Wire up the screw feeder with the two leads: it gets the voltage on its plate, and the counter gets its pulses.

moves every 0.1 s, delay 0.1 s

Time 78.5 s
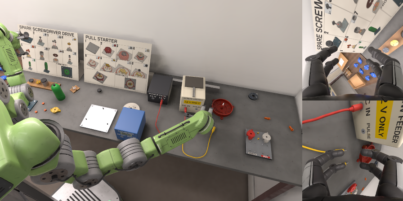C552 R562730396533572561554433550035t518474631i518525630m482525630r482475630e472689329 L307685498485579560518562424075t518546647i518455647m482454647r482545647e330697416

R497505496532543525500
R497507496534541525500
R498508496535538526500
R498509496535535527500
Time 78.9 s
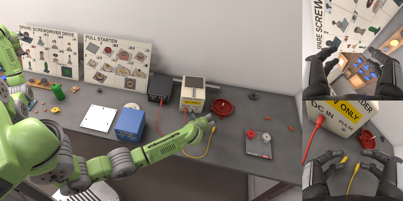C552 R562732395546557568585450484035t518474631i518525630m482525630r482475630e461697323 L307685498485579560518562424075t518546647i518455647m482454647r482545647e330697416

R498509496531530527500
R498508497526524524500
R498506498518516518500
R499504498510508511500
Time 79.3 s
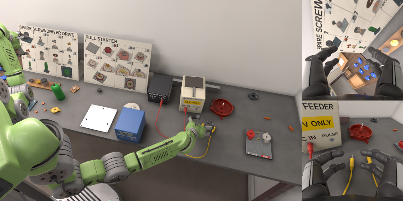C552 R561735394554547570581495441035t518474631i518525630m482525630r482475630e456699321 L307685498485579560518562423075t518546647i518455647m482454647r482545647e330697416

R500501499504503504500
hold
R499500499500500500500
hold
R500499499
hold
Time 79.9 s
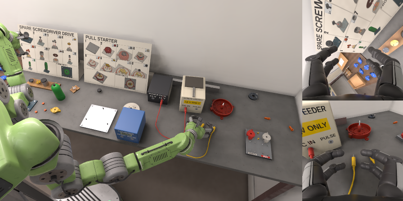C552 R561736394554547570579500439035t518474631i518525630m482525630r482475630e456699321 L307685498485579560518562424075t518546647i518455647m482454647r482545647e330697416

R500500499t501503499i500497500m500498500r500502500
R501505500500499500500t501505499i500495500m500495500r500505500
R502510501t500505500
R502510500500499500500t500501499i500497499m500498499r500502499
R501509499t500506497i500489495m500489495r500511495
